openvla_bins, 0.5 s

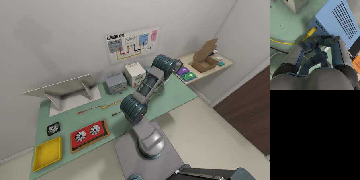R 231 -117 969, -20 26 95, 89 -36 28, 1, tips 0 -9 158, 29 0 157, 0 10 157, 23 0 99. Base. Head -28 51. Camera 737, 0 -62 -78

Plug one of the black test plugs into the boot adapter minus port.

126 126 130 137 125 130 0 128 120 131 130 128 129 128 135 133 128 128 128 128 128 128 128 128
